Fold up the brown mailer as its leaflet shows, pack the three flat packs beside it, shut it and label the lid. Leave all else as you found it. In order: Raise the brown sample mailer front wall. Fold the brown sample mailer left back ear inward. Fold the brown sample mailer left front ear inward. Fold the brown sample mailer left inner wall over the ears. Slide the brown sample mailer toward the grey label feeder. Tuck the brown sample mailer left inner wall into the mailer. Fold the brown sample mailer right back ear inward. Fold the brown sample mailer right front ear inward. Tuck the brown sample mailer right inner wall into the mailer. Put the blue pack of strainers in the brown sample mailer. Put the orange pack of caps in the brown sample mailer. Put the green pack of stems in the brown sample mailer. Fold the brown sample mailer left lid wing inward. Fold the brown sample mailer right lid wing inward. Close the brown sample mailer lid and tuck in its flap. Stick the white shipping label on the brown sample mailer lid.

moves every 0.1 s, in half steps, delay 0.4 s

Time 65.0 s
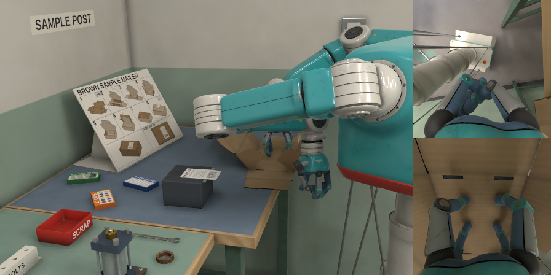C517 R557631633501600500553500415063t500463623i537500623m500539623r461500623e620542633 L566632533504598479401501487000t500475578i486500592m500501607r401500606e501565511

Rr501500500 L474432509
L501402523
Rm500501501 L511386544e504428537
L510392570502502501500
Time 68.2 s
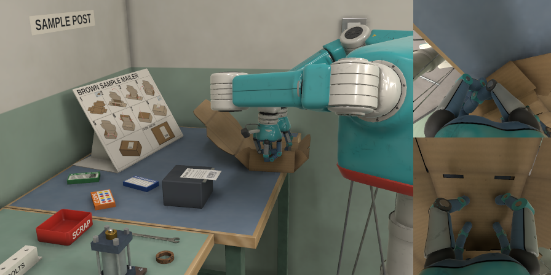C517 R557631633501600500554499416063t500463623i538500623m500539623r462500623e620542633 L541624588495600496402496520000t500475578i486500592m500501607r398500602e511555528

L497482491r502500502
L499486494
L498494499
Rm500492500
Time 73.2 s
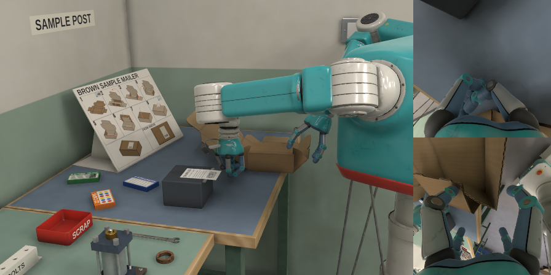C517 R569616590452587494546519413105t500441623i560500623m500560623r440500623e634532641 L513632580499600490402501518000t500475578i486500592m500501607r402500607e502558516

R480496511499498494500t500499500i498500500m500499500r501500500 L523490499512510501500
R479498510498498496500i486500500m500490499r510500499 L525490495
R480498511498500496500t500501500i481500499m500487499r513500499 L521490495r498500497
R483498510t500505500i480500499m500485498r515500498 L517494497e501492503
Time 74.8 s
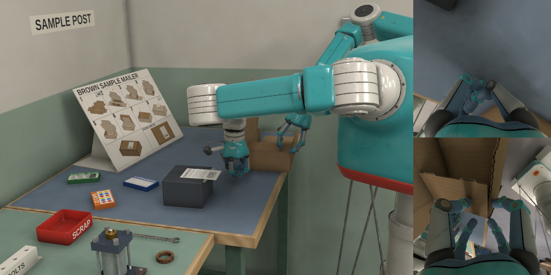C517 R558616595460591491548513413042t500467622i530500622m500523620r478500620e627525636 L516632579500600506407498536000t500475578i486500592m500501607r402500607e498558509

Ri499500500m500503500
Rt500498500i499500500m500502500r498500500
Rm500502500
R500498500503502499500i501500500m500503500r497500500
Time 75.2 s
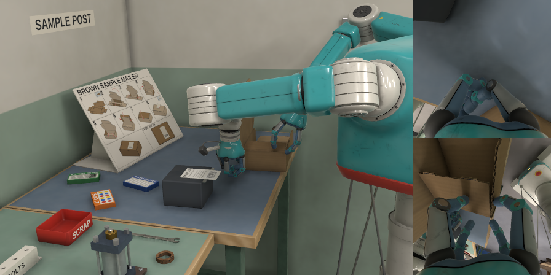C517 R554616596460591491548513413054t500462623i535500622m500529622r469500622e625525635 L513632580500600506407498536000t500475578i486500592m500501607r402500606e498558509

R501498498504504498500i503500500m500506500r495500500e490490490
R498504499507504493500i505500500m500508500r493500500e478492483
R495514497513502485500m500507500
R492518497515502479500i504500500 L501498498
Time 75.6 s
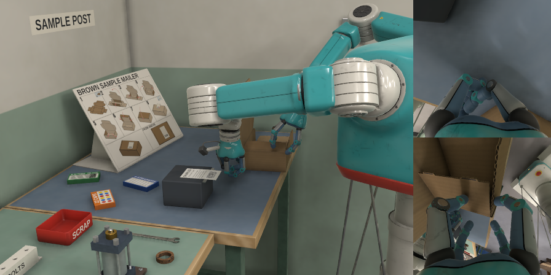C517 R554616596460591492548513413058t500460623i535500623m500532623r467500622e625525635 L513632580500600506407498537000t500475578i486500592m500501607r402500606e498558509

R493518495514502476500t500500501r498500501
R496512495509502484500
hold
Ri498500500
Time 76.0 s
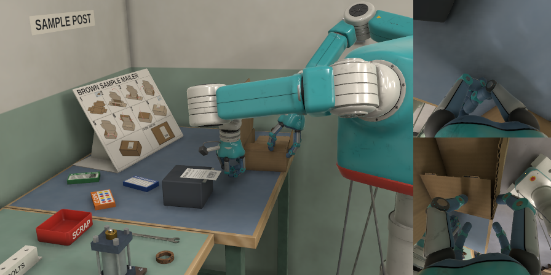C517 R554617597465594498547516413065t500459623i540500623m500538623r461500622e621524631 L513632580500600506407498537000t500475578i486500592m500501607r401500606e498558509

hold
R501500498499498497500t500505500i500500501m500496501r504500500
R501508498500498490500t500513500m500489501r512500500
R502518497498500482500m500488500
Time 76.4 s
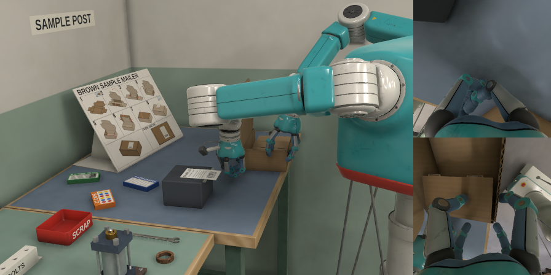C517 R553620596476597505547516413068t500459623i543500623m500540623r459500623e614524626 L513632580500600505407498537000t500475578i486500592m500501607r401500606e498558509

R503522495495500482500t500513500m500488500r513500500
R506520492496500485500t500506499i500500499m500487499r513500499
R507518493495500489500t500499499m500488500r513500500
R509518494497500493500t500509497i490500498m500493497r508500497
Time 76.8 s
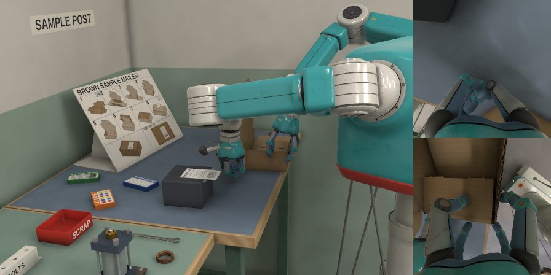C517 R553621596481598505548514414058t500463624i545500624m500535623r465500624e614525625 L513632580500600505407498537000t500475578i486500592m500501607r401500606e498558509

R511516495499500494500t500511497i489500499
R511514495498500496500t500514496i488500498m500497497r505499496
R508510496t500511497i491500499m501496498r506499497
R508508496498498499500t500509497i491500498m501494498r509499497
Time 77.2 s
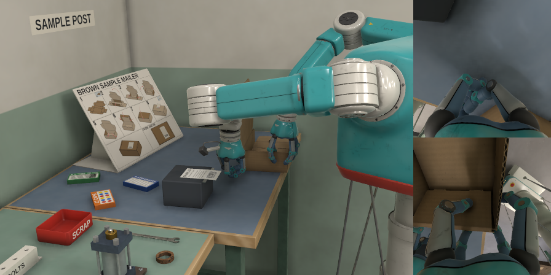C517 R553624595490599503549508413041t500469624i544500623m500524623r475500624e611529624 L514633580500600505407498537000t500475578i486500592m500501607r401500606e498558509

Rt500509498i491500499m500493498r510499497
R509508494t500510497i490499498m500492498r511498496
R511508495t500512496i490499498m500492497r512498495
R511508495t500513495i489499497m500492497r513498495
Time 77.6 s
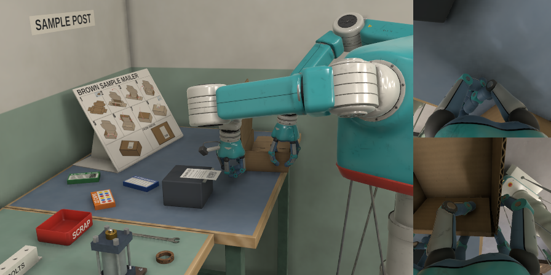C517 R555627595493600502549506413030t500476622i535500622m500520621r479500621e610531624 L513633580500600505407498537000t500475578i486500592m500501607r401500606e498558509

R511506495t500514495i489499497m500491497r514498494
Rt500515494i488499496m500490496r515498493
Rt500516493i487498496m500490495r516497492 Lr499500499
Rt500517493i486498496m500489495r517497492
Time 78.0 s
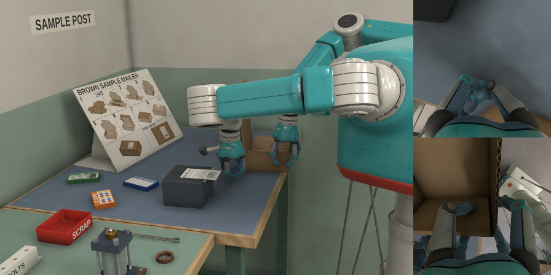C517 R555627594492600502549506413028t500476622i532500622m500518620r480500621e610531624 L513633580500600505407498537000t500475578i486500592m500501607r401500606e498558509

Rt500518492i485498495m499488494r518497491
Ri484498495m499487494r519497490
Rt500519491i483497494m499486493r520496489
Rt500520490i482497493m499485492r521496488
Rt500516493i486498495m499488494r517498492
R507504497t500505499i495499499m500496499r506499498
R507502497t500499500i503500501m500501500r499500500
R507500497t500498500i504500501m500502500r498500500
